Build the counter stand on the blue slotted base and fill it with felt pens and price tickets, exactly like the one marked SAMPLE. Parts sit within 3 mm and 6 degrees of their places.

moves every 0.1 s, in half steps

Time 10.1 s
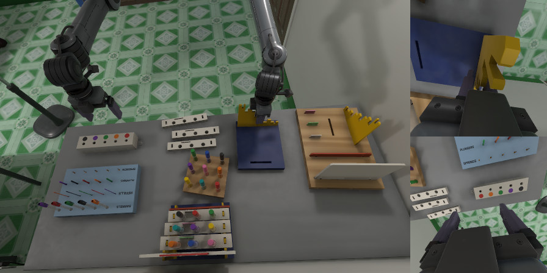C562 R397651351500600500400500498094e402598441 L536693365499600500504500600026e529597444

L500474500
L502452500
L506452499
L519460496500496500500
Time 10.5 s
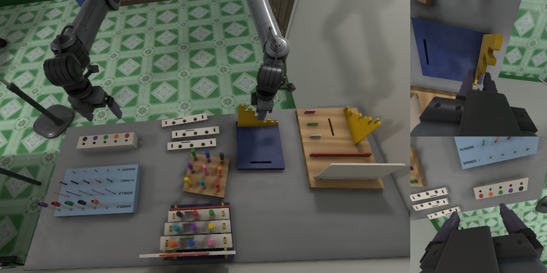C562 R397651351500600500400500498094e402598441 L537685365499600500504500600026e525597446

L549466494500486500500
L577470493500476500500
L593474493500466500500e437524432
L599478493500456500500e451524418
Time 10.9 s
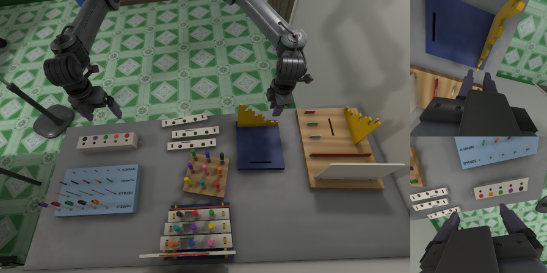C562 R397651351500600500400500498094e402598441 L550678364499600499490501599026e512601437

L603480496502448500500e476520415
L607482498502444500500e499518421
L606490504500440500500
L606496510502438498500
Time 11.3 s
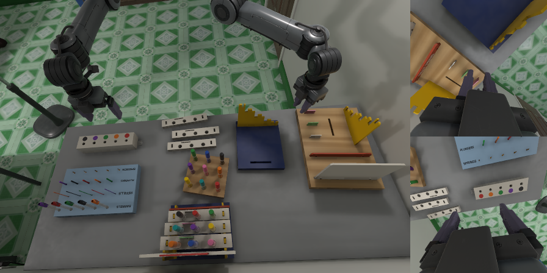C562 R397651351500600500400500498094e402598441 L575675364498600499447500585026e510605418

L607498513502436498500
L609502513502436498500
L608504511502438498500
L606504504502442498500
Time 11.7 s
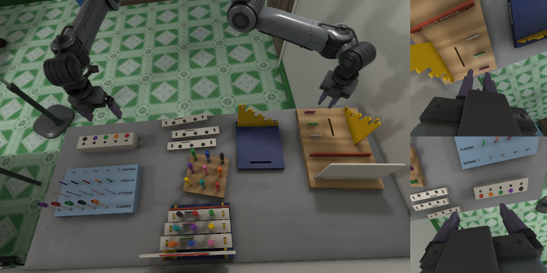C562 R397651351500600500400500498094e402598441 L598675366498600500413499550026e523606409

L606506490500446498500
L601510478500452496500
L589514466502462498500
L573514462502472498500
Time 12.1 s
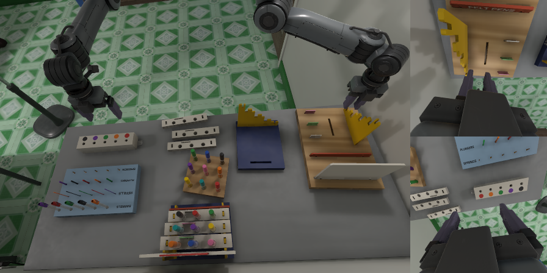C562 R397651351500600500400500498094e402598441 L618677363499600500402499518026e543603402

L554510466500482498500
L533508478500490498500
L515506490
L504502496
